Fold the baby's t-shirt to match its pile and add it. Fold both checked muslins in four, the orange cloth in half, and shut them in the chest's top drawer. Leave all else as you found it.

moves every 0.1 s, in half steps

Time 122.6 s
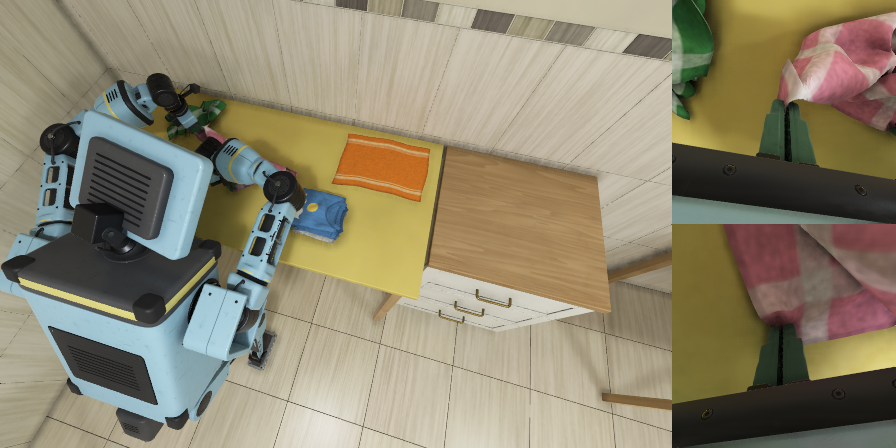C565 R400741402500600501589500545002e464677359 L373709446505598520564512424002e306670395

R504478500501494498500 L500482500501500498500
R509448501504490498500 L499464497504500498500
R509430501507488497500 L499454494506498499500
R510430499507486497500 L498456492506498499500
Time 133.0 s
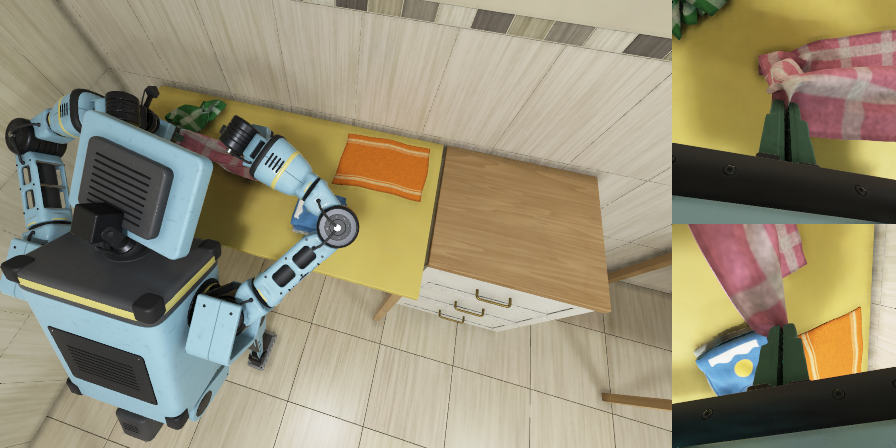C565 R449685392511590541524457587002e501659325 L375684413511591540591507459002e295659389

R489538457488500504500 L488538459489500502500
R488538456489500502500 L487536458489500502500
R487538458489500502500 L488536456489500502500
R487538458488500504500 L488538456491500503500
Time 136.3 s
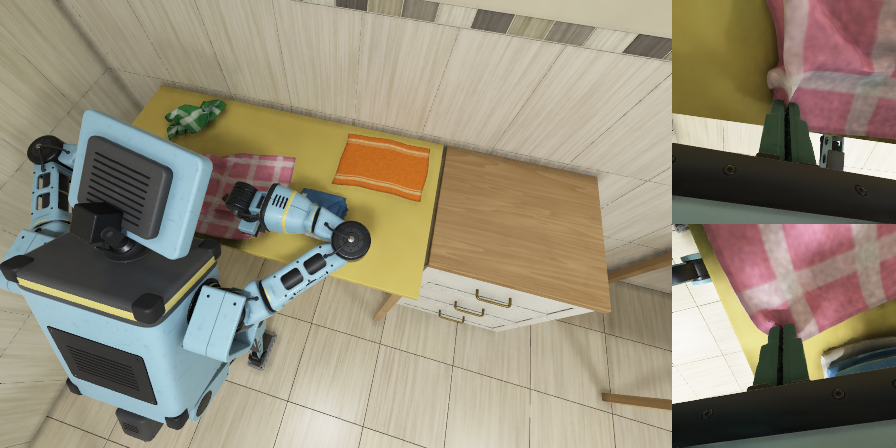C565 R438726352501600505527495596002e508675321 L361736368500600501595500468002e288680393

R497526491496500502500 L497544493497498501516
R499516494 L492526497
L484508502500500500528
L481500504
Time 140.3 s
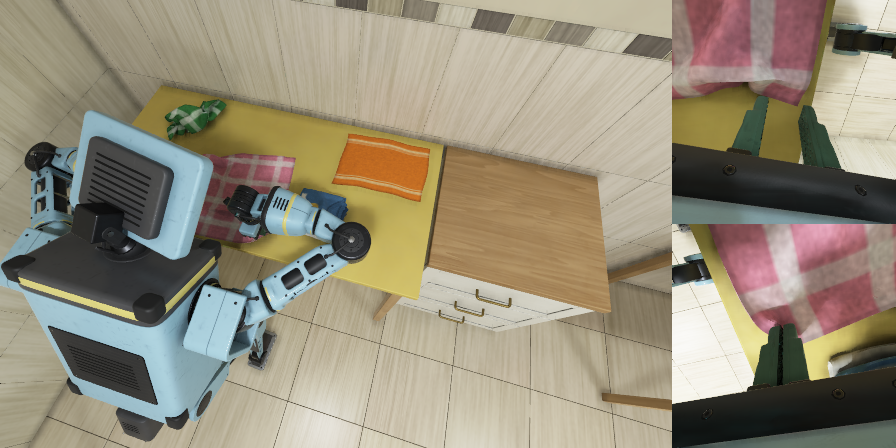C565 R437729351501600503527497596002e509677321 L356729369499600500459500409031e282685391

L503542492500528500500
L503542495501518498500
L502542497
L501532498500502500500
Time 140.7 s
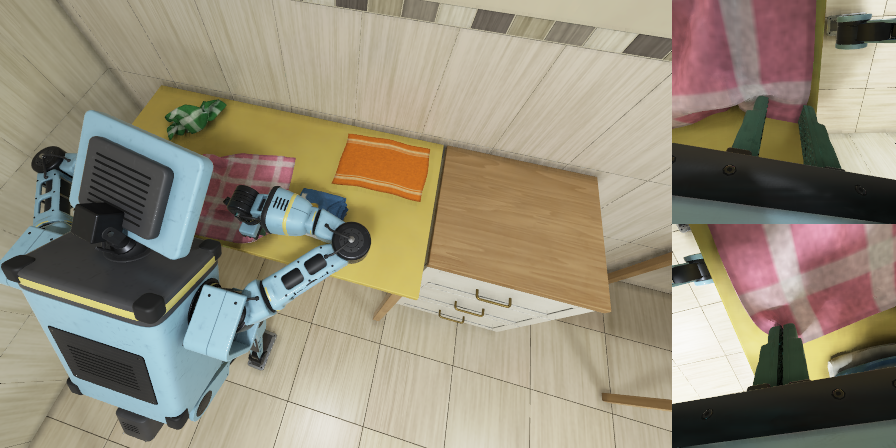C565 R437729351501600503527497596002e509677321 L356739368500600500450500414031e283691391

L501522498
L500514500
L500508500
L500504500500500500497
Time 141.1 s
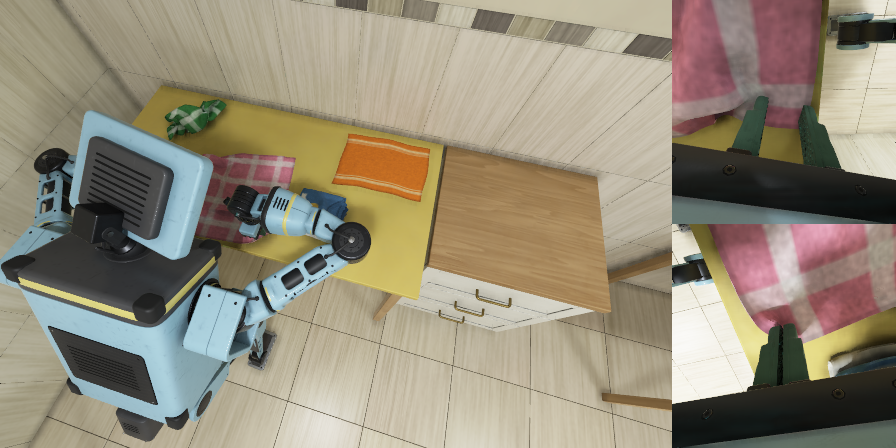C565 R437729351501600503527496596002e509677321 L356741368500600500449500414031e283693391

L500504500498500499496
L500504500498500499509
hold
hold
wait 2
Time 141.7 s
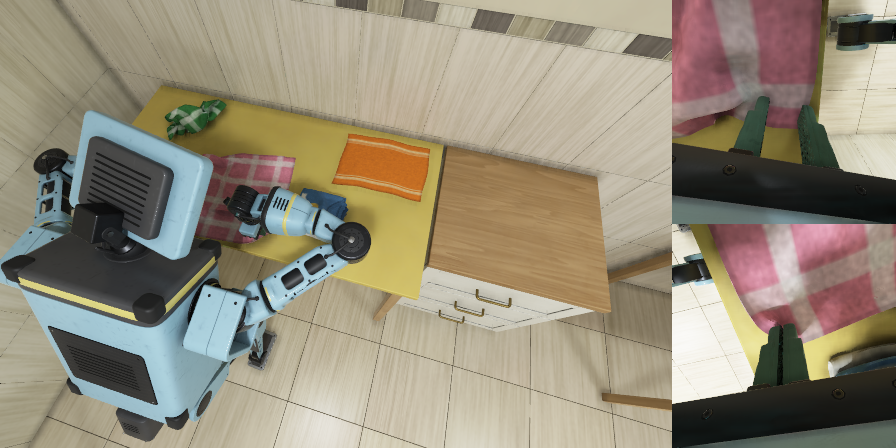C565 R437729351501600503527497596002e509677321 L356741368500600500449500414030e282693391

L500504500500498500495
hold
L499504502
hold
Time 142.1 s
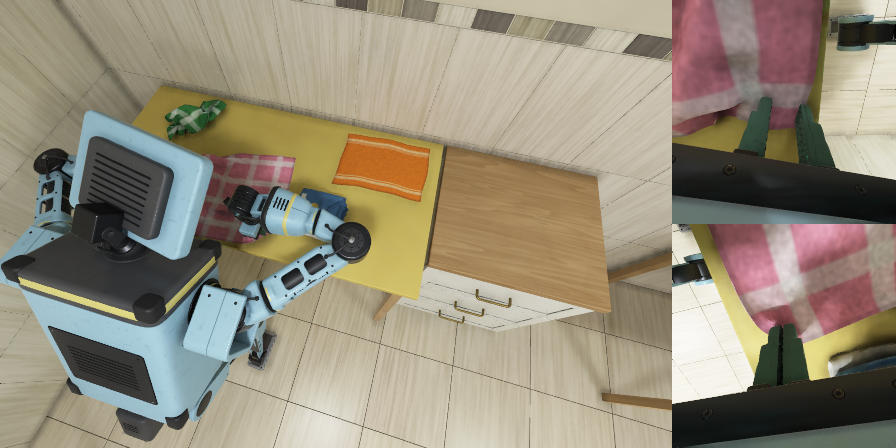C565 R438729351501600503527497596002e509677321 L356741368500600500450501414025e282693391

L500504500499500502494
L501504503
hold
hold
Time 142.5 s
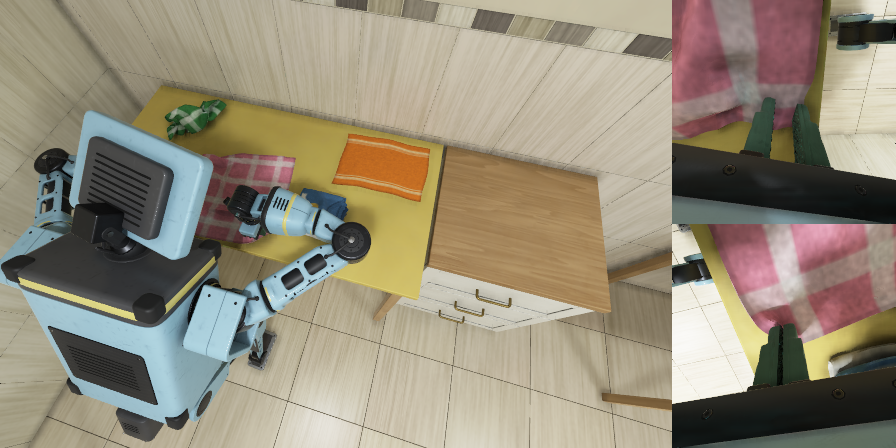C565 R437729351501600503527497596002e509677321 L356741368500600500449500414019e283693391

L500504500500500500494
L502504501
L501504503500500500493
L501504503500500500493
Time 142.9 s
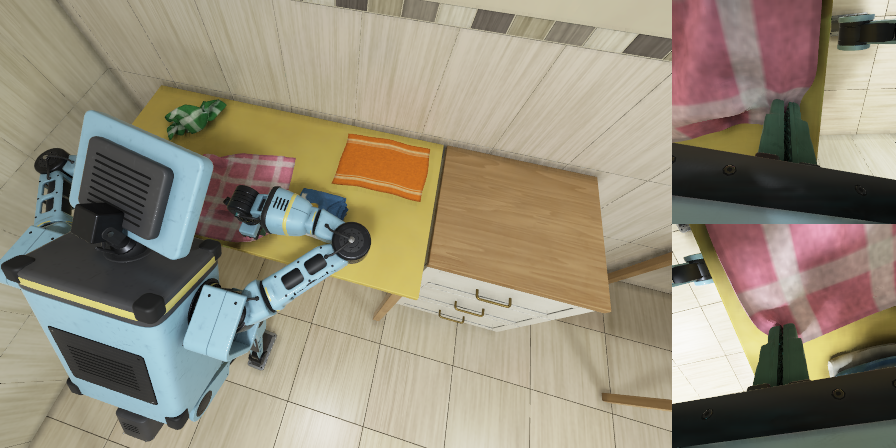C565 R438729351501600503527497596002e509677321 L356741369500600500449500414003e283693391

L501504503500500500495
hold
hold
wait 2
R507474507507500497500 L503476507503494499500
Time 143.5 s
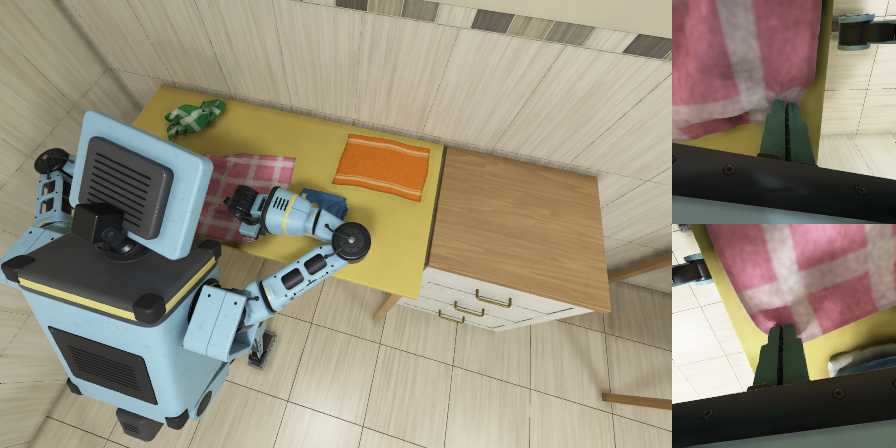C565 R438729351501600504527496596002e509677321 L357740369500600500450500414001e283693391

R513450513512500496500 L506446513506488499500
R515442517512500496500 L506432516507486497500
R515446521509500497500e500470488 L507434519507486497500e504456500
R515448529509500497500 L508438524509488497500e501452498
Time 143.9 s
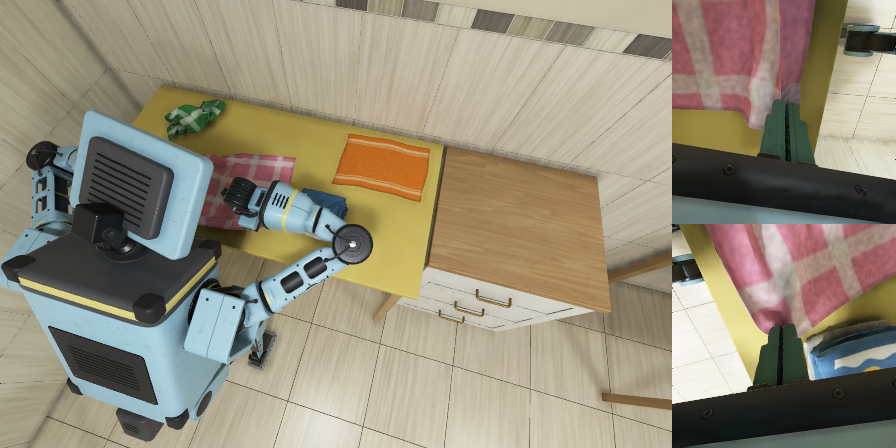C565 R441716356504599513526487596002e509671318 L358726373502600506459506409001e284685391

R514450533511500498500 L509440527509492497500e504460498
R514452538512500496500 L510442533511494498500
R516452541512500496500 L512444536512494496500
R517452544512500496500 L514446540512494496500
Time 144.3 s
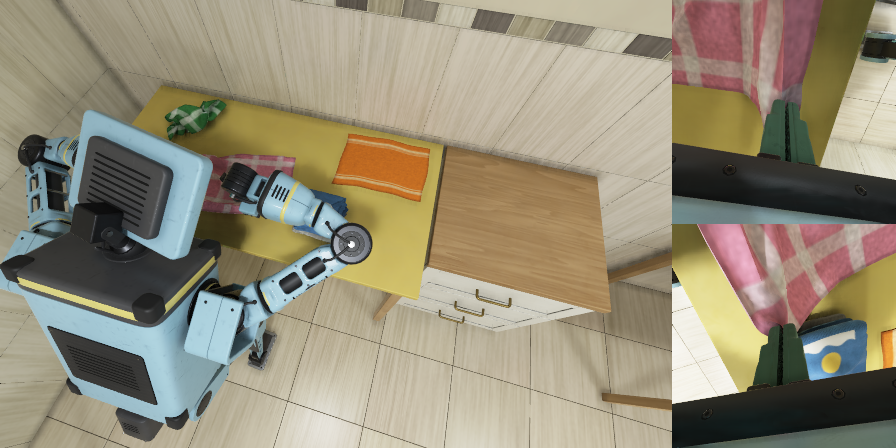C565 R444705364506597522526478594002e508667318 L360713380504599515464515408001e285677391

R516454546512500496500 L514446545512494496500
R514454548512500496500 L514448548512494496500e501456491
R516454549511500498500 L515450550513494494500e499450487
R517454547511500498500 L517448551513494494500e503464492
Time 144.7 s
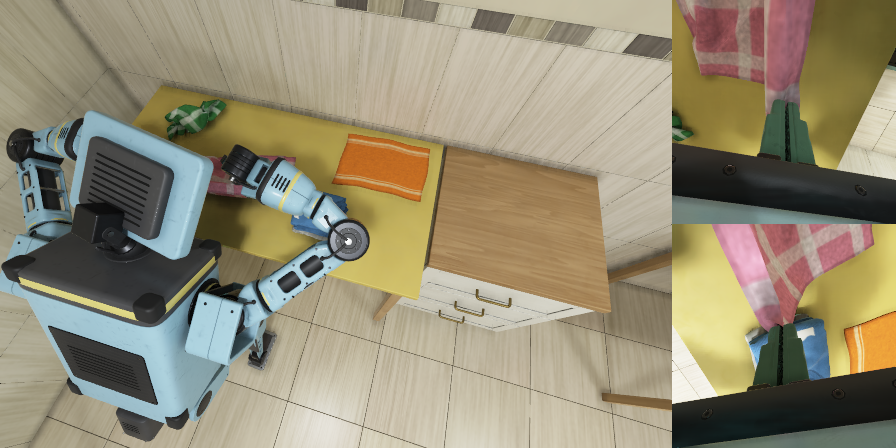C565 R448695375508595529525470592002e506664319 L364701390507597524469525408001e286668389

R516452549512500496500 L518448552513496494500
R516454546512500496500 L516452553512496496500
R514454545512500496500 L516450553512494496500
R514452545512500496500 L514450552513494494500
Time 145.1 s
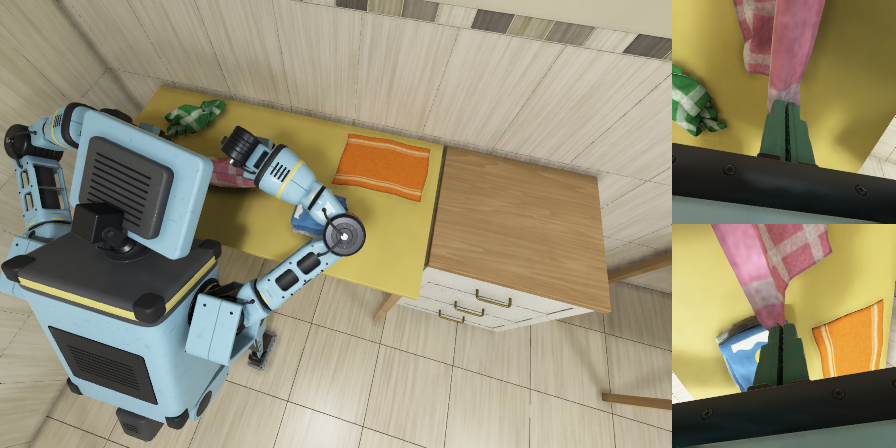C565 R451685385510592537524461589002e504661321 L367690402509594533474534410001e289664389

R513450542515500495500e488478504 L515450550513496494500
R513450542515500495500e487480506 L516448549515498495500
R515450543514500497500e487482506 L514446548515498495500
R514450545512500496500 L514444548515500495500
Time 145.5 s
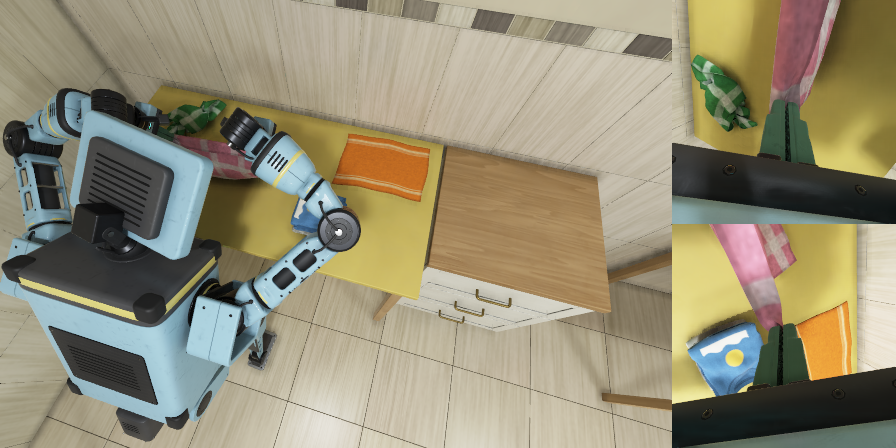C565 R454674395512588546523452585002e501657323 L370678413512590542476544413001e292660389

R514448545515500495500 L514444548515500495500
R513448542515500495500 L514444548515500495500e516474494
R515450543514500497500 L516444549517500496500
R514452545514500497500 L515444550517500496500
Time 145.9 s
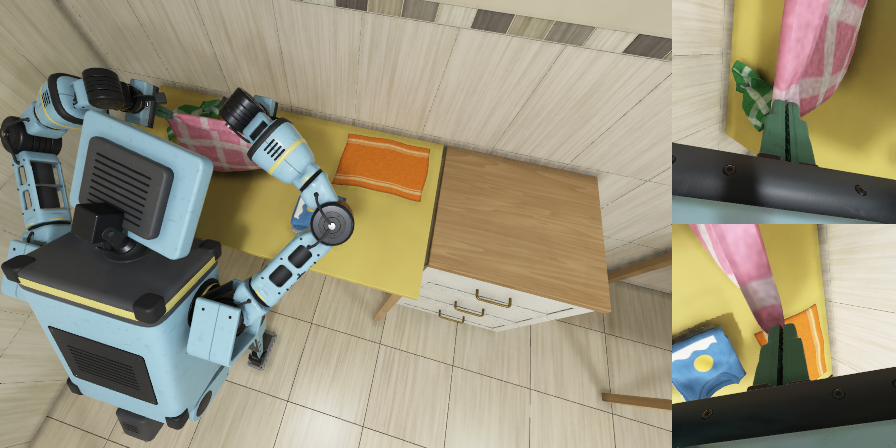C565 R457662404515582555522443579002e497653325 L374666423514584552477554419001e296654388

R513454546513500494500 L515448550515500495500
R514458548513500494500 L514450552515500495500
R514462548514500497500 L516452553515500495500
R515464550514500497500 L517458554515500495500
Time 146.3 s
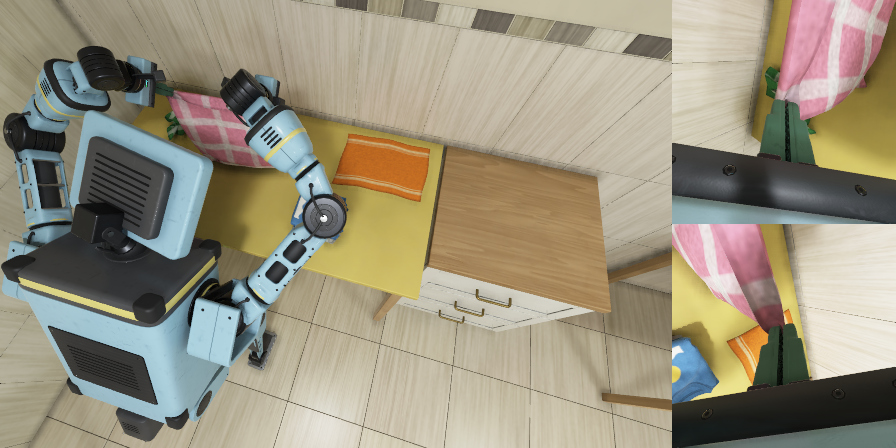C565 R460653415517576562520435574002e493650328 L377655435517578560479563425001e301651387

R515468550515500495500 L517462554515500495500
R514474552515500495500 L516468556515500495500
R516476553512500496500 L517472559515500495500
R516480556512500496500 L517476561515500495500
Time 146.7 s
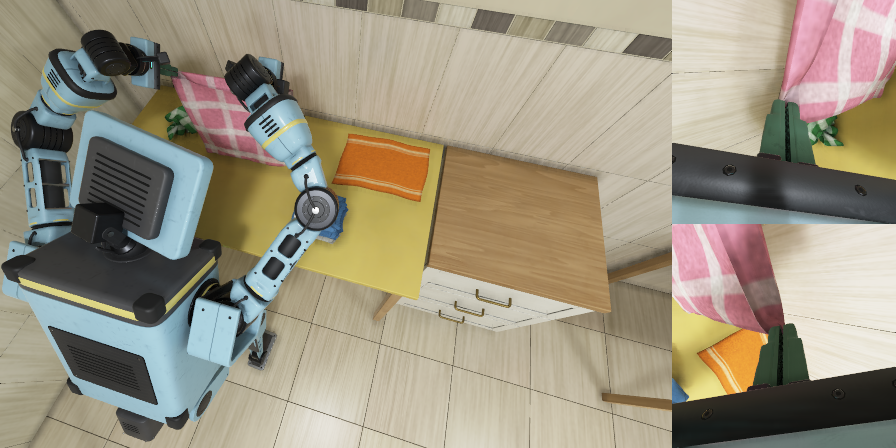C565 R463647427519570569518428567002e489649332 L380648448519571568481571432001e307650387

R517482559512500496500 L516478563515500495500
R516482560512500496500 L520480565514500497500
R516482560514500497500 L520482568514500497500
R517486561514500497500 L519486570515500495500
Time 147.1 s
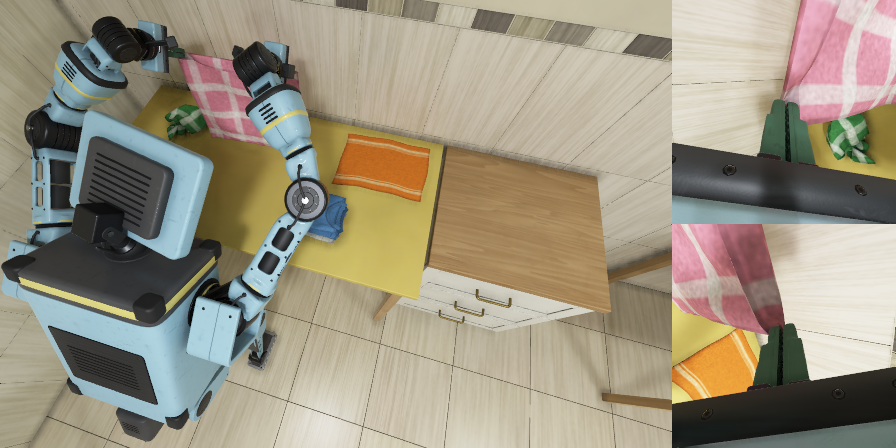C565 R467644440520563575517422560002e483649338 L384643462521563575483578439001e316650388

R519490560512500496500 L519488567514500497500
R509494537 L512494541508500498500
R504496512504500498500
hold
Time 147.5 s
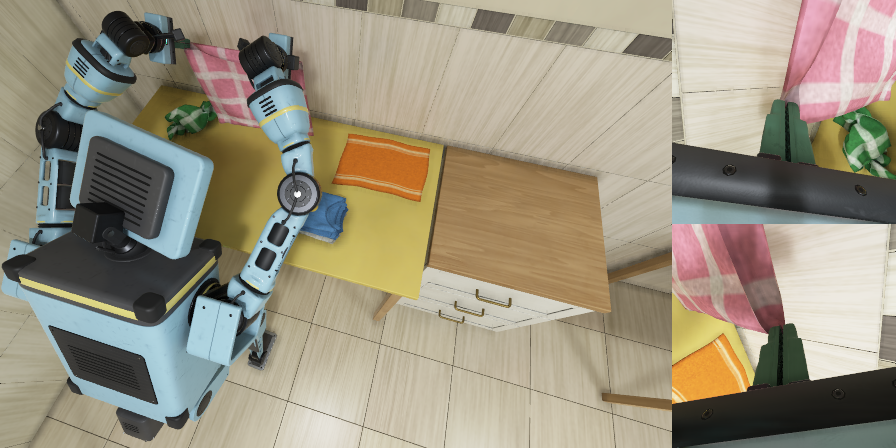C565 R469643447522559578515419557002e478650341 L386642469521559578484580443001e322651388

hold
hold
hold
hold
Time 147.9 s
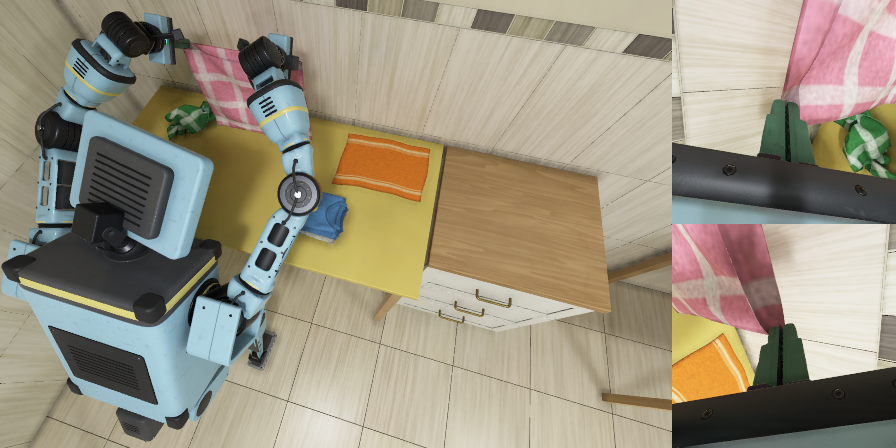C565 R469643447521559578515419557002e479650341 L386642469521559578484581443001e321651388

hold
hold
hold
hold
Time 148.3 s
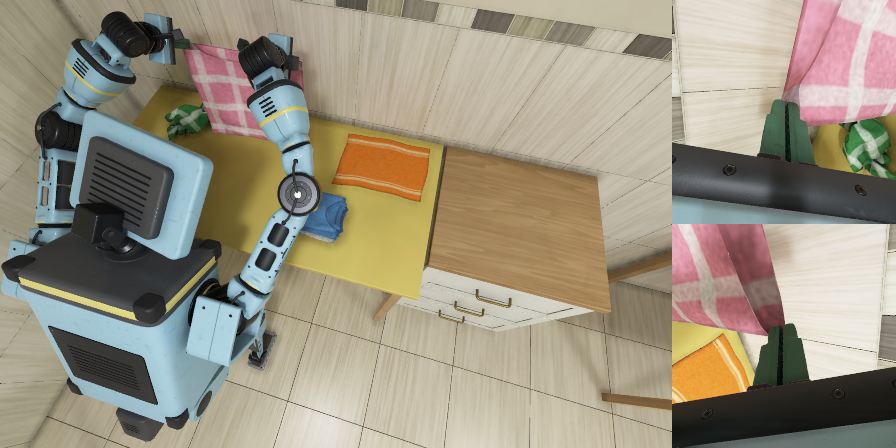C565 R469643447521559578515419557002e479650341 L386642469521559578484581443001e321651388

hold
hold
hold
hold
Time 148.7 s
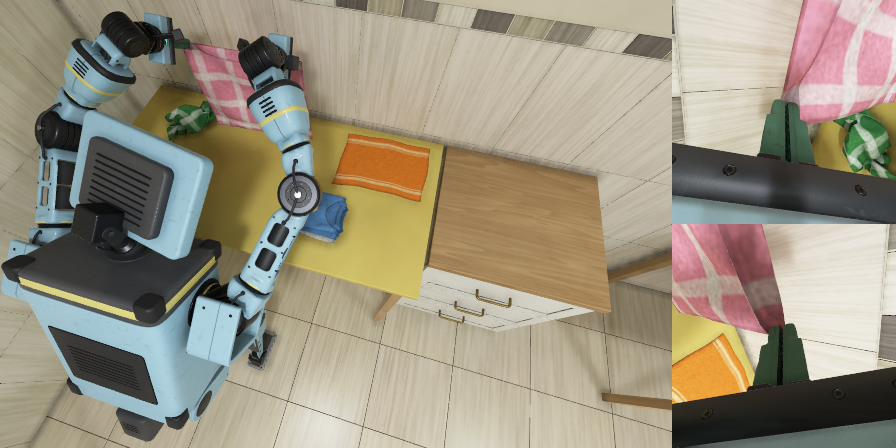C565 R469643447521559578515419557002e479650341 L386642469521559578484581443001e321651388

hold
hold
hold
hold
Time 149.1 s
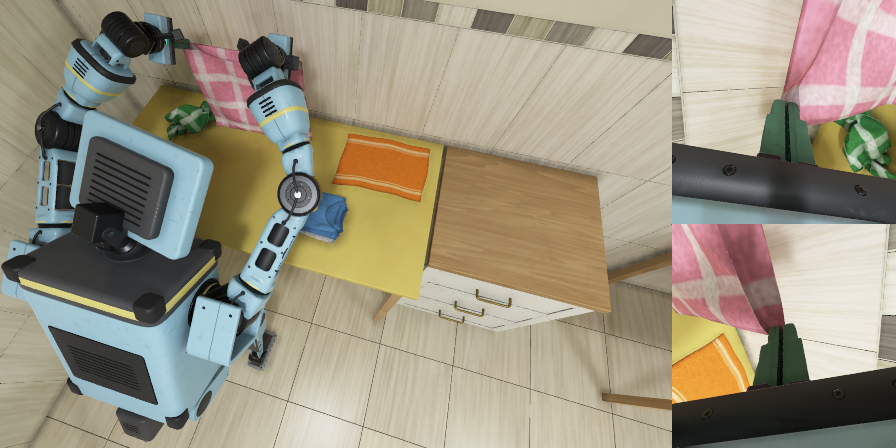C565 R469643447521559578515419557002e479650341 L386642469521559578484581443001e321651388

hold
hold
hold
hold
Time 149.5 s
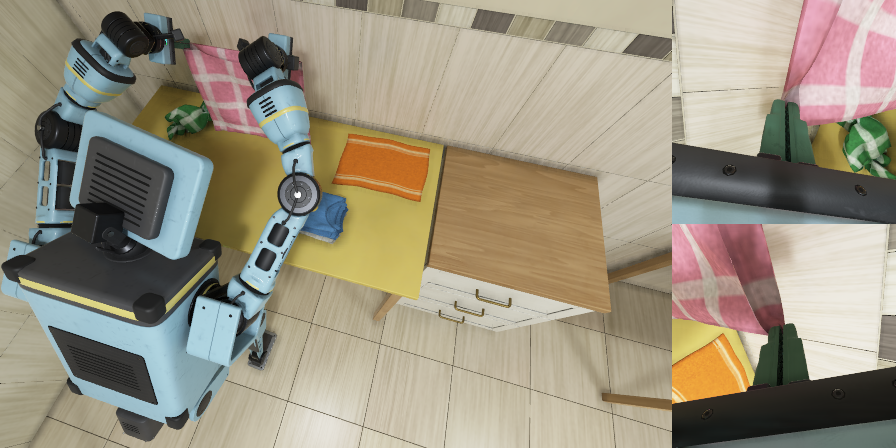C565 R469643447521559578515419557002e479650341 L386642469521559578484581443001e321651388

hold
hold
hold
hold
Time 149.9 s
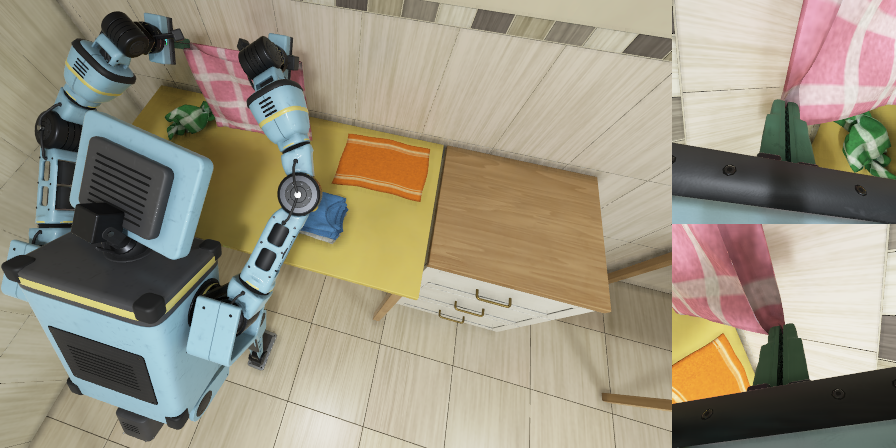C565 R469643447521559578515419557002e479650341 L386642469521559578484581443001e321651388

hold
hold
hold
hold
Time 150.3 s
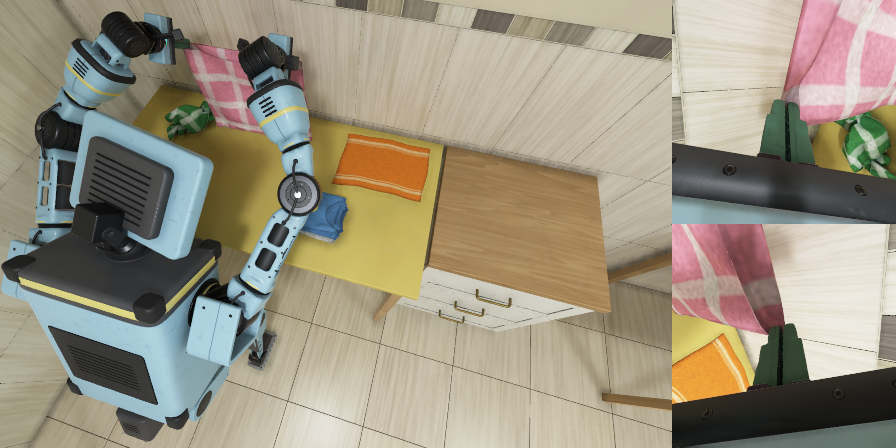C565 R469643447521559578515419557002e479650341 L386642469521559578484581443001e321651388

hold
hold
hold
hold
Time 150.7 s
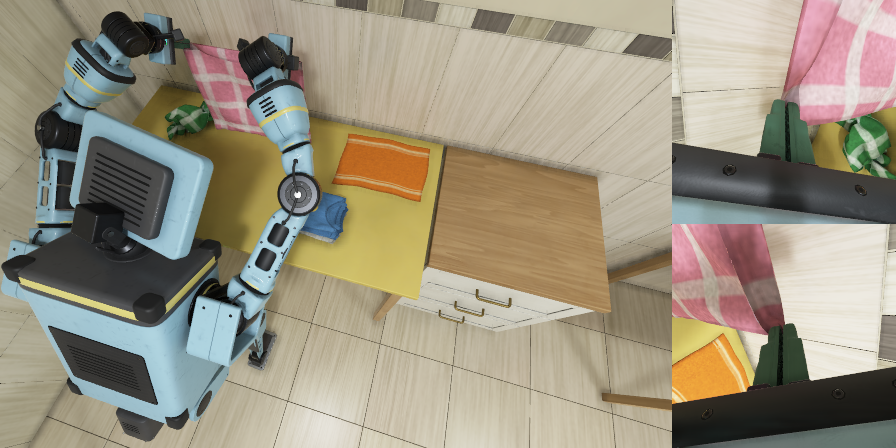C565 R469643447521559578515419557002e479650341 L386642469521559578484581443001e321651388

hold
hold
hold
hold
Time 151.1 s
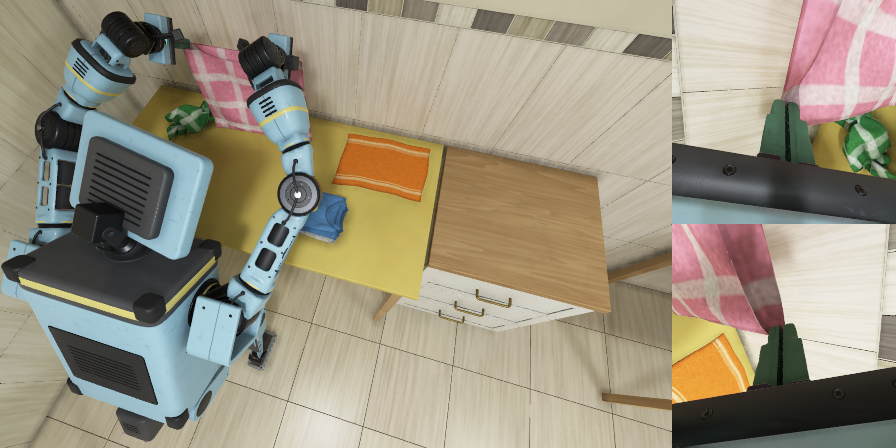C565 R469643447521559578515419557002e479650341 L386642469521559578484581443001e321651388

hold
hold
hold
R496524488496500502500 L498522489497500501500
R494546477492500502500 L494542477492500502500e470514509
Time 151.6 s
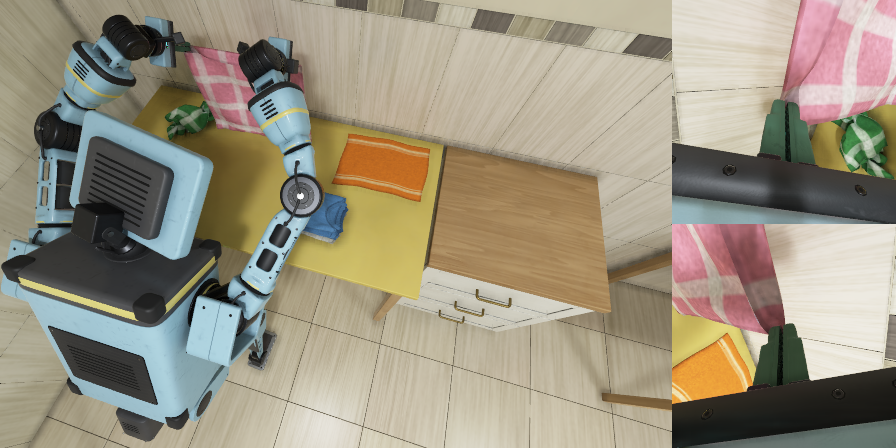C565 R468646445521561577516420559002e480651341 L386646467521561577484580442001e320652389

R492548471489500502500 L490548472489500502500e468510508
R490540467488500504500 L490540467489500502500
R490534460488500504500 L488534459488500504500
R489530455491500503500e526498479 L487528454488500504500
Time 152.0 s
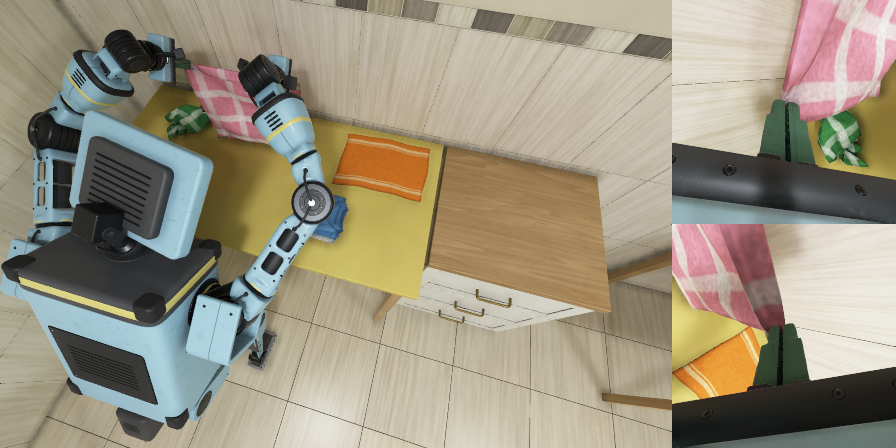C565 R466655437520567571518426565002e486654338 L384654460520567571482574435001e313654390

R487526451491500503500e524496478 L487526451491500503500
R485526450489500502500 L485526450491500503500
R485526450489500502500 L485526450489500502500
R487528451488500504500 L485528450489500502500
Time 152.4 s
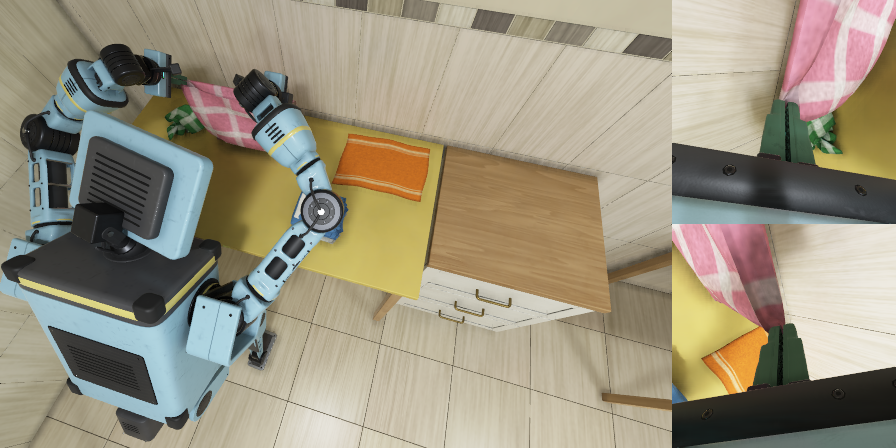C565 R463660426518573566519431570002e492654333 L381660449518573566481569430001e306656390

R487530454488500504500 L486528452488500504500
R486532455489500502500 L487530454488500504500
R488532456489500502500 L488532456491500503500
R488534456489500502500 L488534456491500503500e478504498
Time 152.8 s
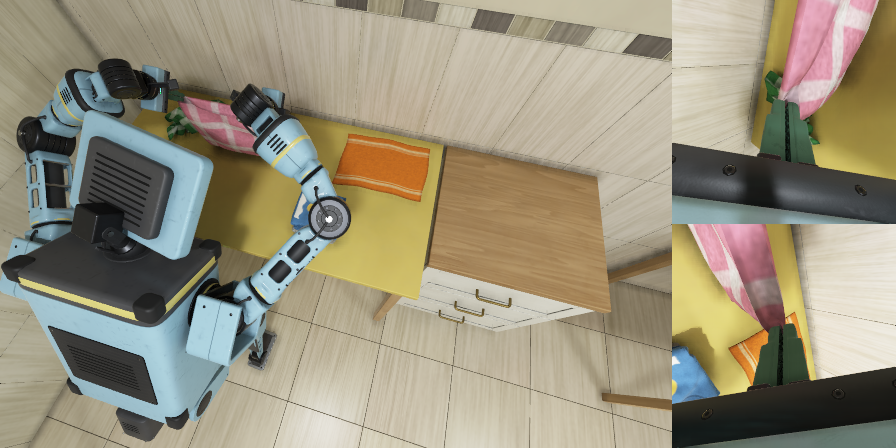C565 R460667416517578560520437575002e496656329 L378667438517578561479563425001e302658390

R488534456491500503500 L488534456489500502500
R488534456491500503500 L488534456489500502500
R488536456488500504500 L488536456489500502500
R488536459488500504500 L487534458489500502500
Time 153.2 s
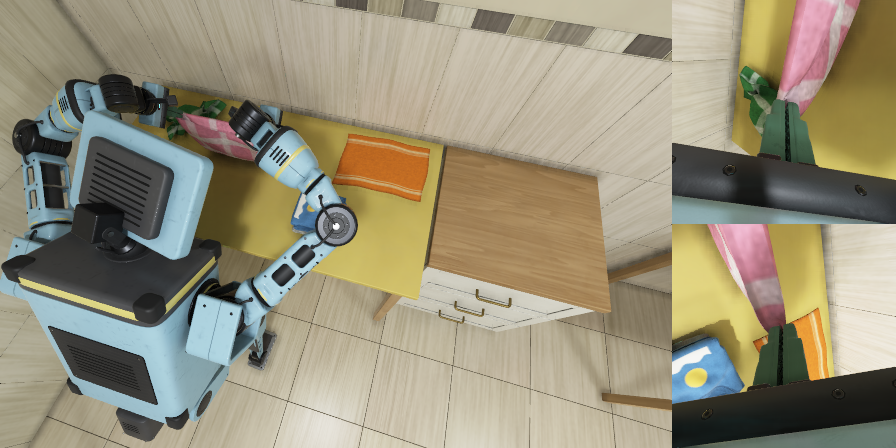C565 R458675406515583554522444580002e500658326 L375675429515583554478557420001e297660390

R489536457489500502500 L487534458490500505500
R487536458489500502500 L488536456490500505500
R488536459491500503500 L489536457489500502500
R490536460491500503500 L487536461489500502500
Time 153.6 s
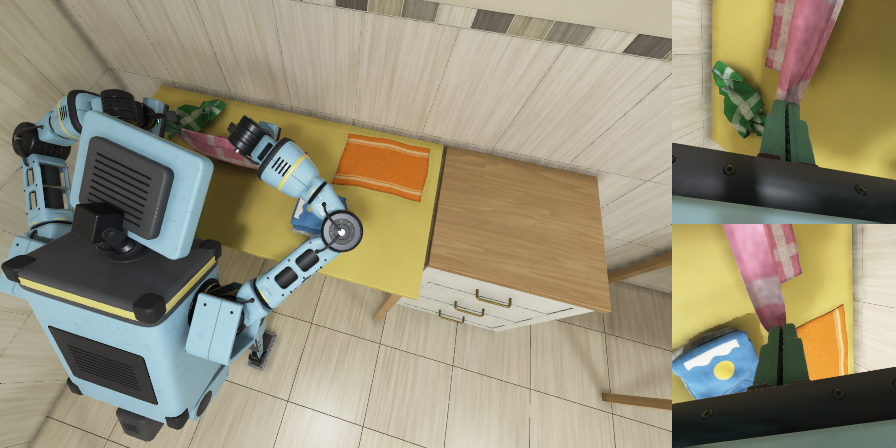C565 R455683397513586548523450583002e503661324 L373683420513587548477550416001e294663391

R488538459489500502500e510506488 L488536459491500503500
R488538459489500502500 L488538459491500503500
R488538459491500503500 L488538459489500502500
R488538459491500503500 L488538459489500502500e488512500
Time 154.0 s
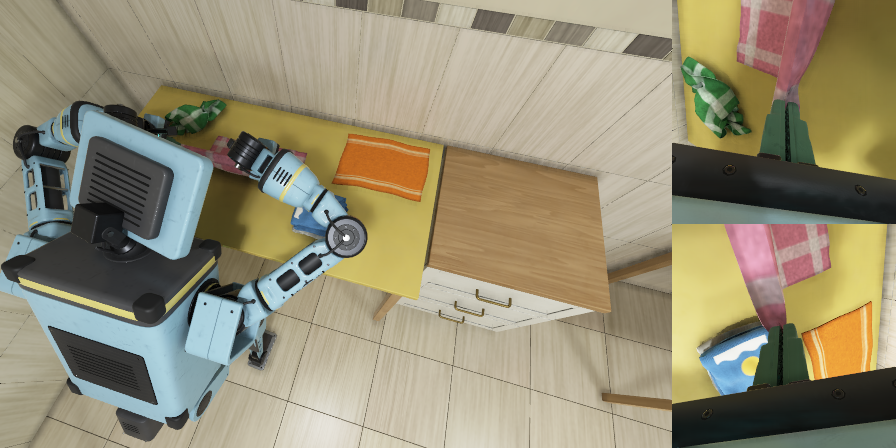C565 R453692388512590542524456587002e505664321 L370691410512590542476543413001e291667391

R489538462489500502500 L489538462489500502500e491510499
R489538462489500502500 L489538462491500503500e491508499
R489540462488500504500 L487540461488500504500
R489542462488500504500 L489540462488500504500
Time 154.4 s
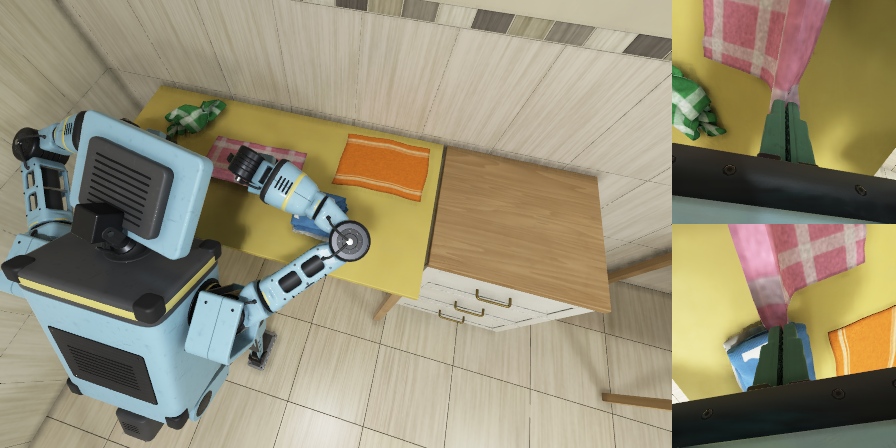C565 R450700379509593534525464590002e507666319 L368700402509593534475535410001e289669391

R491542463488500504500 L489542462488500504500
R491542463488500504500 L491542463488500504500
R491542463486500503500 L491542463486500503500
R490540467486500503500 L490538467486500503500
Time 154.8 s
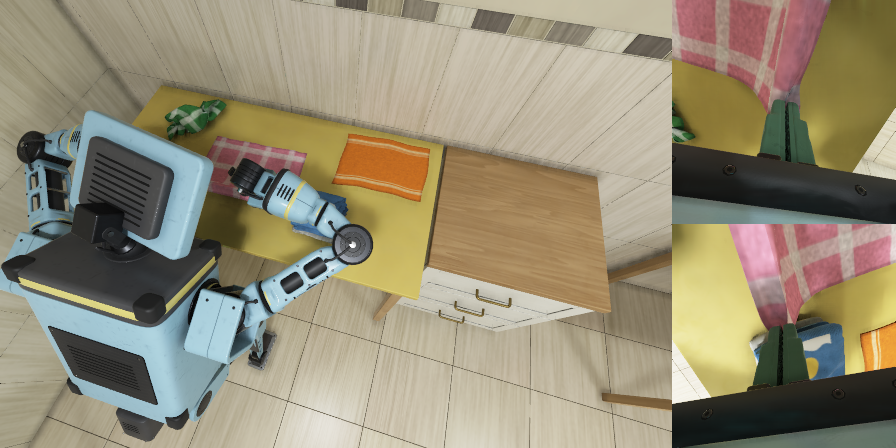C565 R448710371507596526526473593002e509670318 L366709394507596526475527407001e287673391

R494524480 L493524478
Re499496497
R500500500
hold
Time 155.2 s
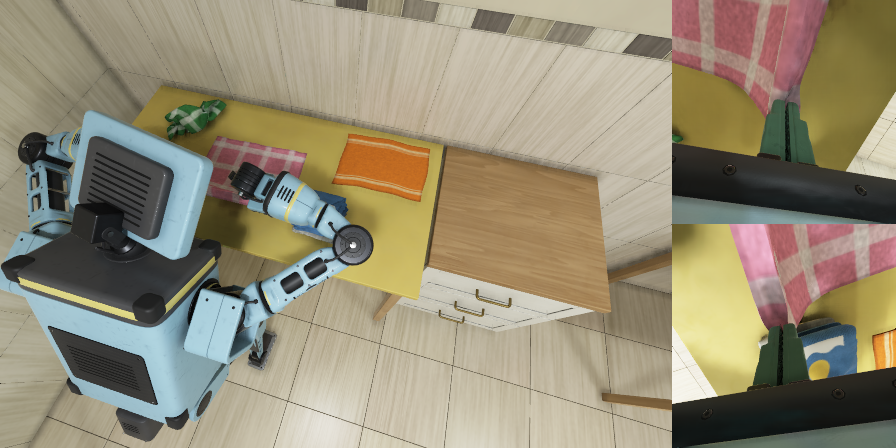C565 R448712369507597524526476593002e509671318 L365711392507597524474524406001e287675391

hold
hold
hold
hold
hold
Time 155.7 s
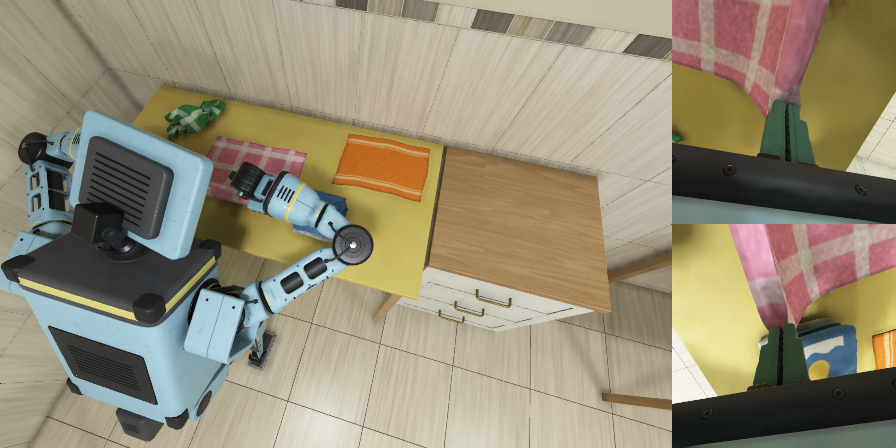C565 R448712369507597524526476593002e509671318 L365711392507597523474524406001e287675391

R497492515488500504500 L496494517488500504500
R497486531477500506500 L491488532477500506500
R497492538472500506500 L490492541472500506500
R498498539474500507500 L494498539474500507500e509492501
